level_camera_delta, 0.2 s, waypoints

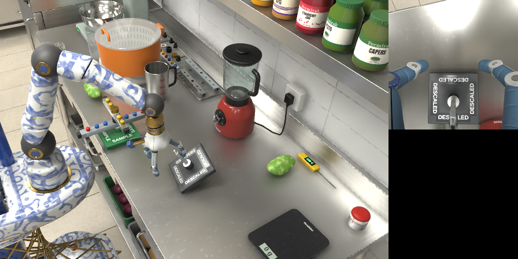R -100 989 971, 6 100 1, 18 -2 98, 110, tips 0 -53 147, 46 27 147, -72 42 139. Base. Camera 1107, 1 65 76, 100 -2 0

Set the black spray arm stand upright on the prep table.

R469510488498500507453t500500500i501500500m561464498 B500500500
